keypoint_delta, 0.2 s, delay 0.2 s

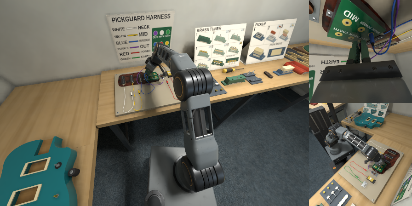R -43 442 614, -43 88 21, -44 0 -90, 8. Base. Camera 493, 0 79 61, 100 0 0

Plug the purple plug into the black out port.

R499509500498500493505500507 B500500500
